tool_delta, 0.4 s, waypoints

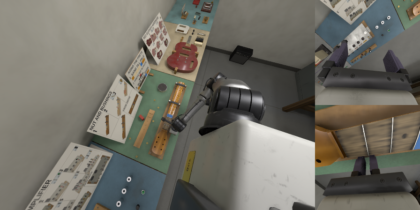R 113 858 185, -13 99 5, 36 0 93, 13. L -261 356 -362, -18 95 24, 93 8 36, 94. Base. Head -69 66. Camera 890, 0 91 41, 100 0 0

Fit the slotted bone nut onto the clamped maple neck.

R510500506500495500500 L500500500 B500500500 E500500
